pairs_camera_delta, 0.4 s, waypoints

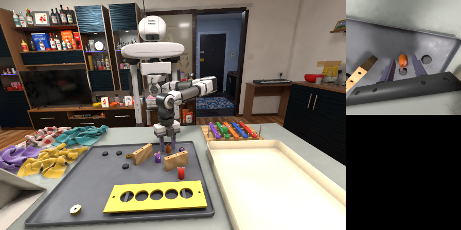R -22 152 730, 4 94 33, 91 -17 37, 44. Base. Camera 411, -4 -94 -33

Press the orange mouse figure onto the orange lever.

position x=+0 y=+0 z=+0 rotation rx=+0.0 ry=-0.2 rz=-0.1 grip=-44
